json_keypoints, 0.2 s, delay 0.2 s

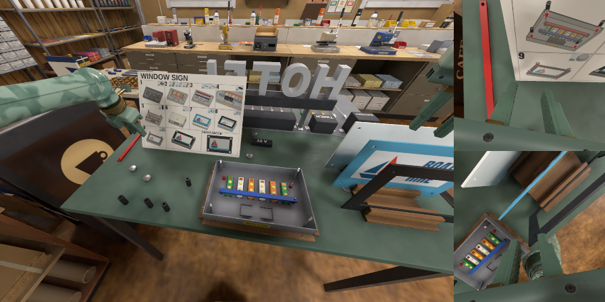R 417 -379 286, 0 1 -100, -64 -77 -1, 25. L 651 342 96, 29 -6 -96, -33 -94 -4, 34. Base. Head 0 44. Camera 181 0 448, 72 0 -70, 0 -100 0
{"right": {"points": [416.6, -379.7, 405.6, 430.8, -361.4, 285.8, 402.4, -395.9, 285.5]}, "left": {"points": [617.1, 349.1, 210.9, 642.4, 317.0, 94.9, 660.3, 367.6, 97.3]}, "base": [0.0, 0.0, 0.000], "head": [0.001, 0.768]}

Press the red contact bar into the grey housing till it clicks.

{"right": {"points": [416.6, -380.2, 405.6, 430.8, -361.9, 285.7, 402.4, -396.4, 285.4]}, "left": {"points": [649.4, 416.7, 203.2, 685.7, 387.8, 89.3, 691.3, 441.2, 90.2]}, "base": [-0.1, -0.1, 0.000]}
